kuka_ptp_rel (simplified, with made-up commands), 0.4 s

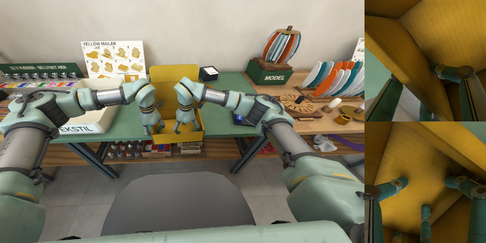R joints 77 18 -79 93 -144 120 30, 499 -42 836, 1 0 -100, -100 -5 -1, 67, tips 0 -42 146, 39 24 145, -32 19 145. L joints 86 30 -92 102 -128 105 -51, 489 118 841, 1 1 -100, 0 -100 -1, 5, tips 0 16 143, 1 -4 144, -10 -4 142. Torso joints 296. Base. Camera 101 -4 1330, 67 -4 -74, -6 -100 0

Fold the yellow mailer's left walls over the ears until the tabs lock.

R: PTP_REL {A1 0.00, A2 -0.08, A3 -0.02, A4 -0.30, A5 0.05, A6 -0.07, A7 -0.17}
R: GRIP(69.0)
L: PTP_REL {A1 -0.73, A2 -0.03, A3 -0.34, A4 -0.36, A5 -0.30, A6 -0.80, A7 0.13}
L: GRIP(15.7)
L: SET_thumb({thumb_x 0.0, thumb_y 13.0, thumb_z 2.0})
L: SET_index({index_x 16.3, index_y -9.8, index_z 5.4})
L: SET_middle({middle_x -13.4, middle_y -7.6, middle_z 4.6})
